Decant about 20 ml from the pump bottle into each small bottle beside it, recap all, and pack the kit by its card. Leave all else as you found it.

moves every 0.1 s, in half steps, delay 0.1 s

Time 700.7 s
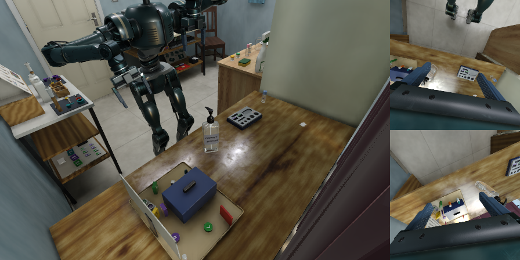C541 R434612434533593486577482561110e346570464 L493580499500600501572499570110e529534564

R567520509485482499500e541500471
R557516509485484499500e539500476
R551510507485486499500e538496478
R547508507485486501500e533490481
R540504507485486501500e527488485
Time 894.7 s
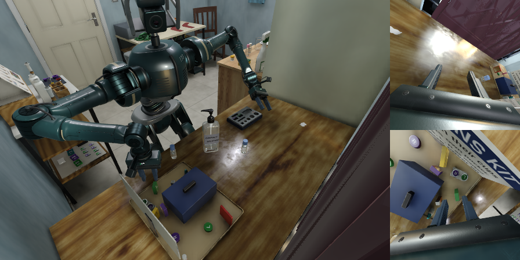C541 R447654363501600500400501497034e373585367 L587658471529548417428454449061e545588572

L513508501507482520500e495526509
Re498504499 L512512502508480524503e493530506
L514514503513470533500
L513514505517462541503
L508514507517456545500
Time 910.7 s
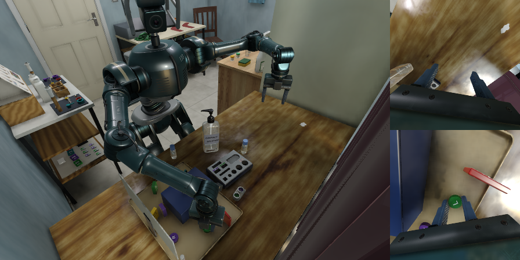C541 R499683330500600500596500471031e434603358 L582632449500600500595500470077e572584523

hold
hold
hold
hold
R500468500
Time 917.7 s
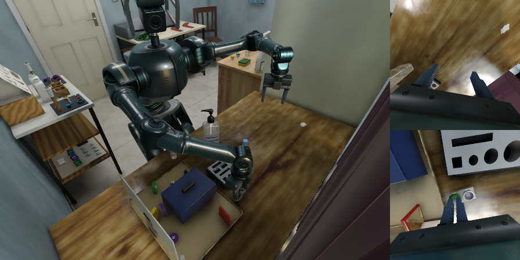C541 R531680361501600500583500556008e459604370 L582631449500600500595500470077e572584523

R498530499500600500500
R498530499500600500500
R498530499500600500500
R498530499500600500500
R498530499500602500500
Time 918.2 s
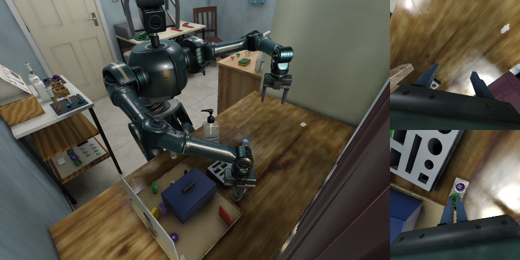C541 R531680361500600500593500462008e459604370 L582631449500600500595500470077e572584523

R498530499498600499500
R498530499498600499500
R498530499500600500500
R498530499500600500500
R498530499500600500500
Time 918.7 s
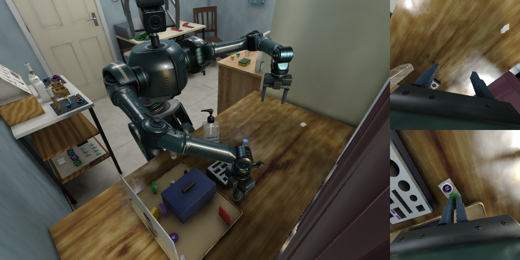C541 R531680361500600500537500407008e459604370 L582631449500600500595500470077e572584523

R497530501500600500500
R496530500500600500500
R496530500500600500500
R496530500499600502500
R496530500499600502500
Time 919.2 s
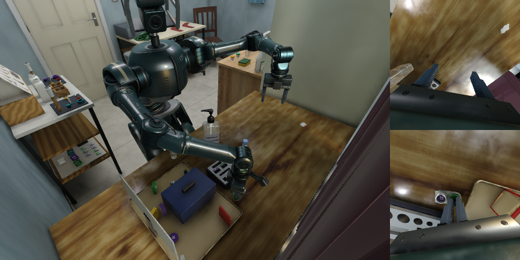C541 R531680361501600500451500413008e459605370 L582631449500600500595500470077e572584523

R496530500500600500500
R496530500500600500500
R496530500500600500500
R496532500499600502500
R496532500500600500500
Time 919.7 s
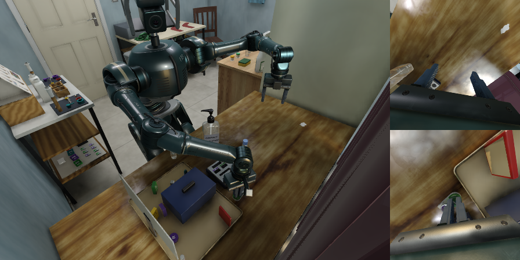C541 R531680360501600500402501482008e459605370 L582631449500600500595500470077e572584523

R496530500500602500500
R497530501500600500500
R497532501501598503500
R497530501502576501500
R501504498500492500500
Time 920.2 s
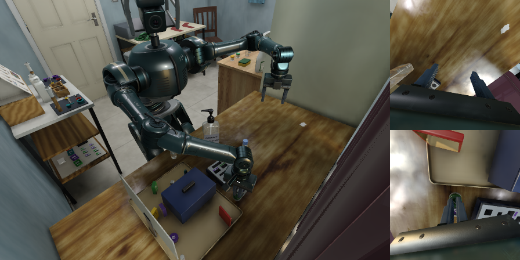C541 R531680360501600500421501561008e460605370 L582631449500600500595500470077e572584523

hold
hold
hold
hold
R495480496
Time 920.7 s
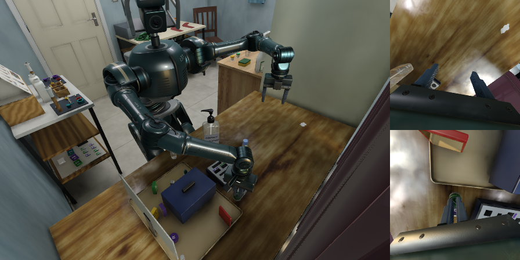C541 R531680360501600500412501547008e459604370 L582631449500600500595500470077e572584523

R488456493500494500507
R472450483504464500500
R454460474509430499512
R442470467510410502500
R437472463508406501506
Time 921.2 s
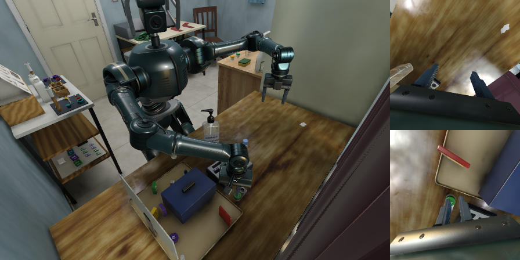C541 R521669354500600505400500498025e450599363 L582631449500600500595500470077e572584523

R434474464510406502500
R431476461509406504506
R431476461509406505500
R431474461508406507506
R431474461508406507500
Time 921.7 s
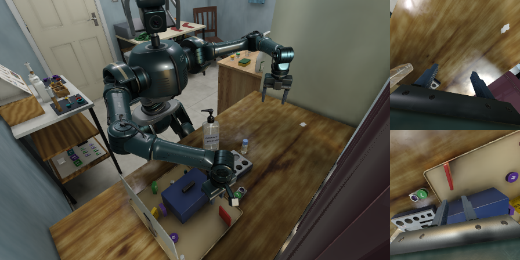C541 R505663345492599508428500430038e437596358 L582632449500600500595500470077e572584523

R430474458505404508506
R431474457503404510500
R434472455503404510506
R433474457503408510500
R434474455501408509506e447474493
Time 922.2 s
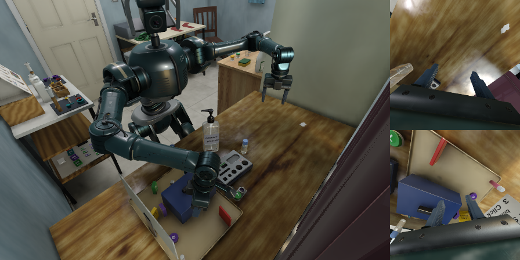C541 R485656333480598497514500401055e426591356 L582632449500600500595500470077e572584523

R435478456498406510500
R441486458496408509500
R455518468498432506500
R470554478499458504500
R486582491499480502500
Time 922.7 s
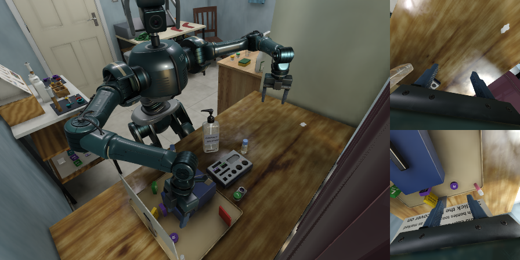C541 R474658324481597482566499425056e413590355 L582632449500600500595500470077e572584523

R495594496499494502503
R495588496500500500500
R492574493
R492542493
hold
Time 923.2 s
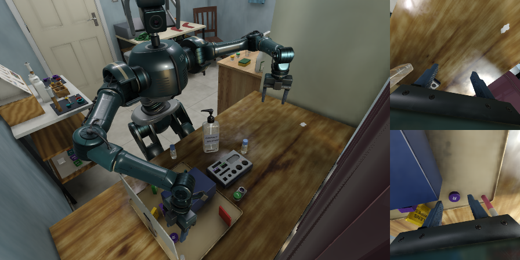C541 R472678323481597482568500427059e415598355 L582632449500600500595500470077e572583523

R500500500
hold
R500500500
hold
hold
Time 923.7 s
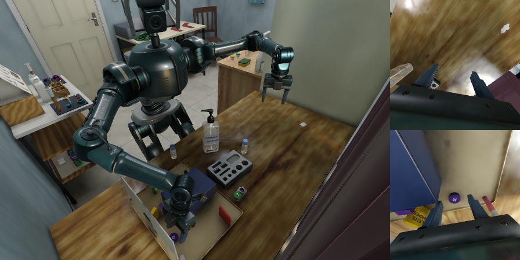C541 R472678323482597482568499427059e415598355 L582632449500600500595500470077e572583523

R498502499
R496506499
R496510499
R494512500502500501494
R496512500
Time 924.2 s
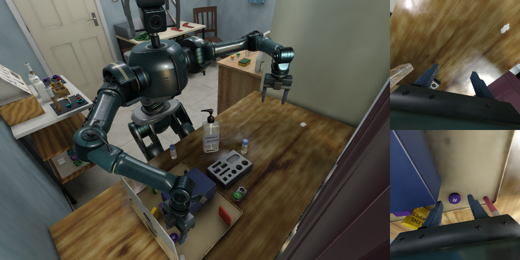C541 R471680323481597482568500427054e415599355 L582632449500600500595500470077e572583523

R496512499500500500494
R499512497
R499512497500500500495
R499510497
R498510499
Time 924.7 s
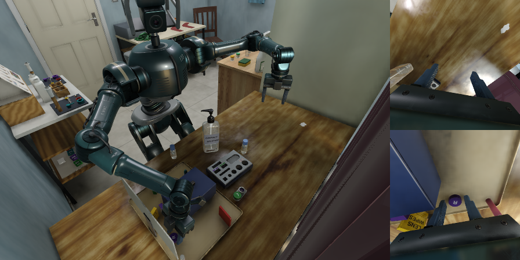C541 R470683322481597483568500427043e415601355 L582632449500600500595500470077e572584523

R498510499
R498512499
R500512500
R500500500
hold
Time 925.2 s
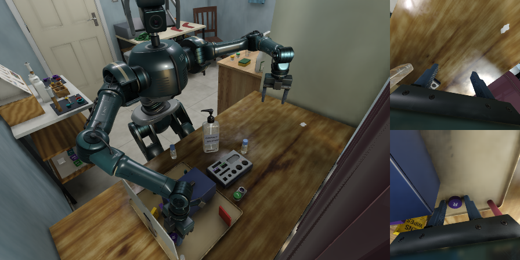C541 R470684322481597482568500427043e415601355 L582631449500600500595500470077e572583523

hold
hold
hold
hold
R500500500500500500483
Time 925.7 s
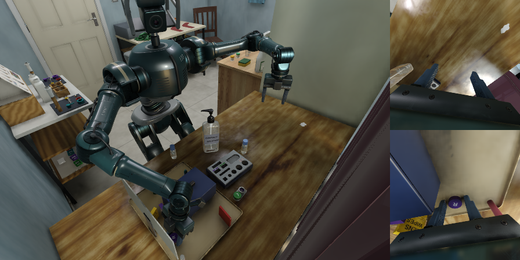C541 R470684322481597482568500427041e415601355 L582632449500600500595500470077e572584523

hold
hold
hold
hold
hold
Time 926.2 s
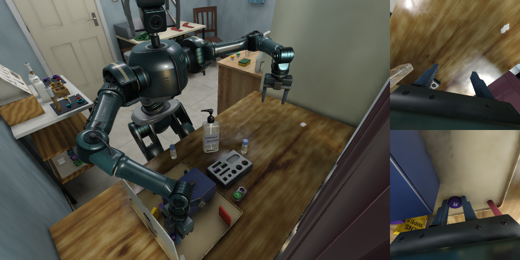C541 R470684322481597483568500427031e415601355 L582632449500600500595500470077e572584523

hold
hold
R503484503
R506466507
R511444511
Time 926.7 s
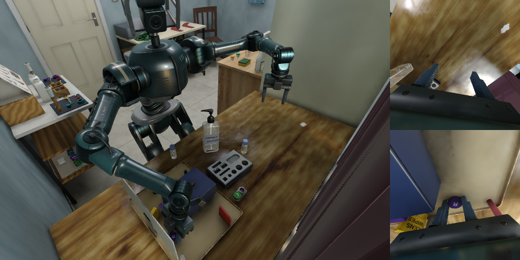C541 R471679323482597482568500427031e415600355 L582632449500600500595500470077e572583523

R515428512
R515416512
R520418514499498502500
R552444531501488503500
R591478552502476501500
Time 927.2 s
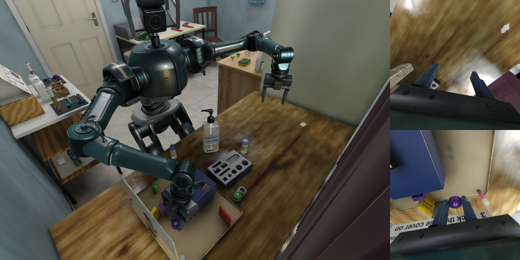C541 R477662327482597482571500430031e416593355 L582631449500600500595500470077e572583523

R611502564500472500500
R615510570498470499500
R613512569500472500500e597502522
R615512568500472500500
R617512568500470500500
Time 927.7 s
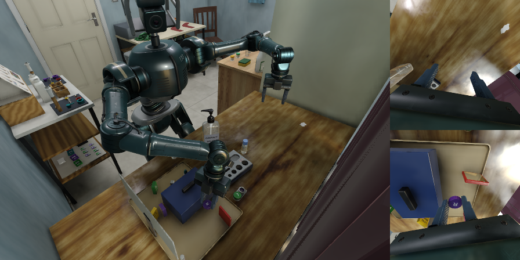C541 R507664345486597478587501450031e441594360 L582632449500600500595500470077e572584523

R615512570501470498500
R615516570501470498500
R608522565499472497500
R576542546498480499500
R544558525
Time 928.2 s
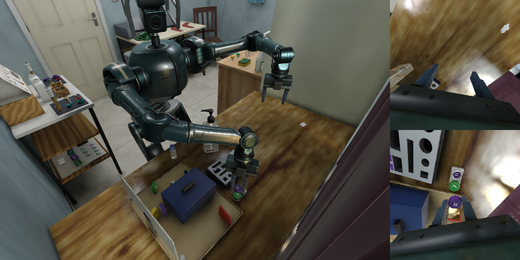C541 R534670362492597475596501472031e465599374 L582632449500600500595500470077e572584523

R515544506
R504518501501498498500
hold
hold
hold
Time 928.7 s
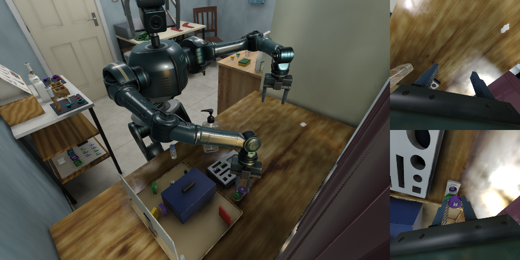C541 R536676363493597475597500474031e467603376 L582632449500600500595500470077e572584523

hold
R500500504
R504500512
R507506520
R506518524
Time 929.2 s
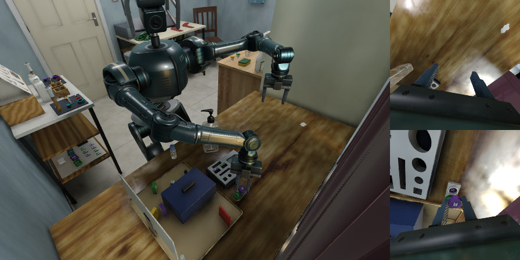C541 R537676365493597475597500474031e468603377 L582632449500600500595500470077e572584523

R504522519
R503516510
R502508501
R499506497
R498506499
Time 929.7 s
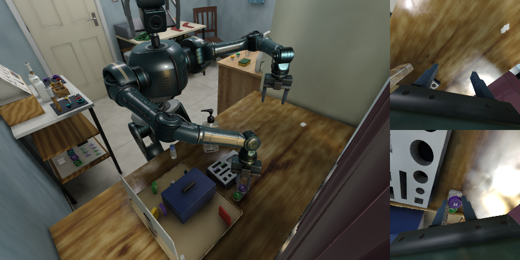C541 R537680367493597475597500474031e469605379 L582632449500600500595500470077e572584523

R500506500
R500504500
R500504500
R500506500
R500506500
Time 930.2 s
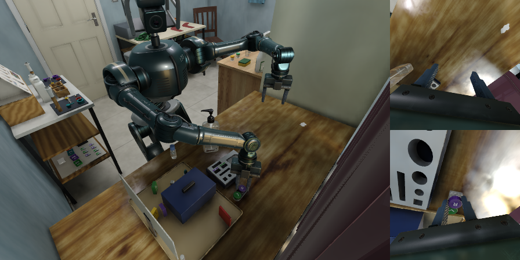C541 R537681367493597475596500474031e469606379 L582631449500600500595500470077e572584523

R500508500
hold
hold
hold
R500500500
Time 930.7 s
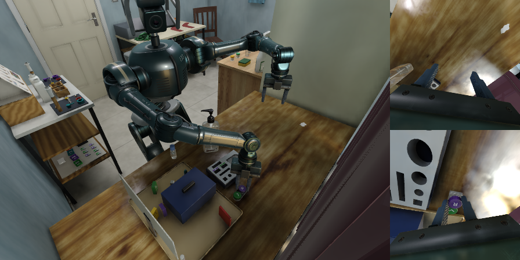C541 R537681367493596475596500474031e469606379 L582632449500600500595500470077e572584523

R499492497
R496480483
R492470471
R494478476
hold
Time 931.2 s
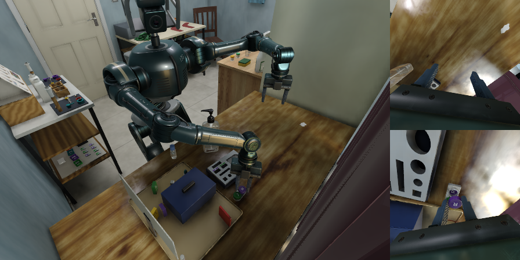C541 R536676363493597475597500474031e467603377 L582632449500600500595500470077e572584523

hold
R500500500
hold
R502500507
R502502516
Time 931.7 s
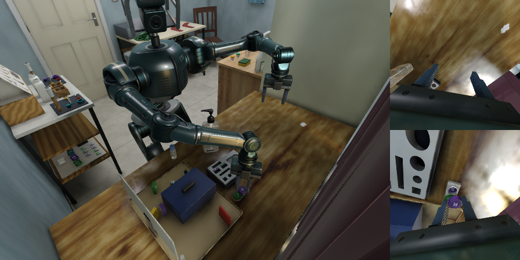C541 R536676364493597475597500474031e467603377 L582632449500600500595500470077e572584523

R505510521
R506518519
R504518512
R500510504
R500506500
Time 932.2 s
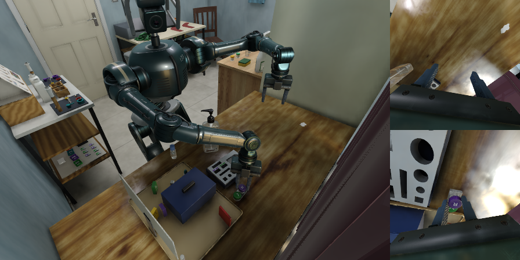C541 R537679367493597475597500474031e469605378 L582632449500600500595500470077e572584523

R500504500
R500506500
hold
R500506500
R500506500
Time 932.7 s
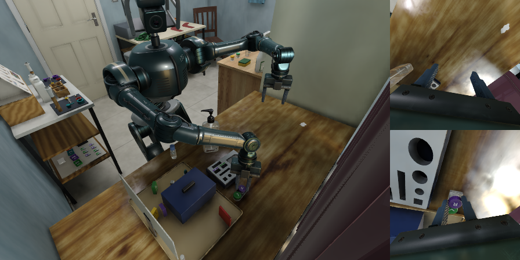C541 R537681367493597475597500474031e469606379 L582632449500600500595500470077e572584523

R500506500
R500506500
R500506500
R500506500
hold
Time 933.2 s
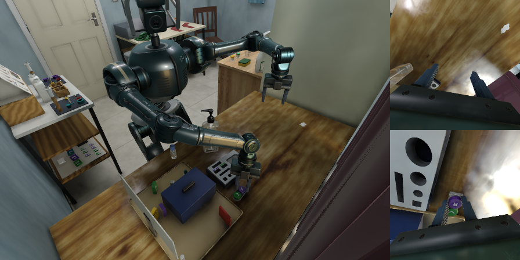C541 R537682367493597475597500474031e469606379 L582632449500600500595500470077e572584523

hold
R500502500500500500511
hold
hold
hold
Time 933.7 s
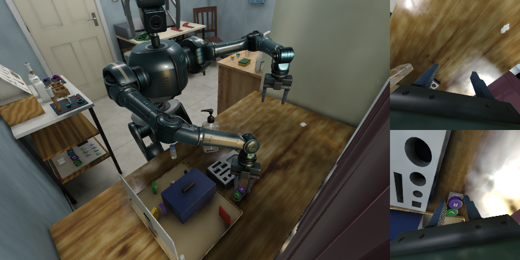C541 R537682367493597475597500474042e469607379 L582632449500600500595500470077e572584523

R500492500
R500476500
R501472498504478500492
R503484499511438500500
R503496499516406502485
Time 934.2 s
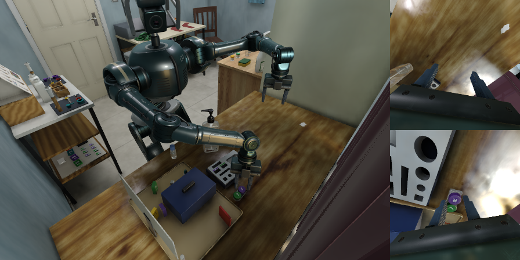C541 R537678367500598479600500502029e466604376 L582632449500600500595500470077e572584523

R502500501519394505500
R501500503521394508490
R500500504519392512500
R499500502515396512494
R497500501510404512500
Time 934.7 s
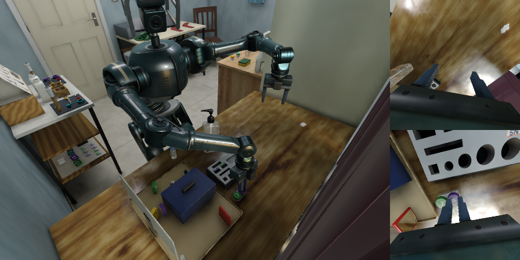C541 R537678367504600496564500577008e462605372 L582632449500600500595500470077e572584523

R496504499506430511500
R498508499503464508500
hold
R500504500
hold
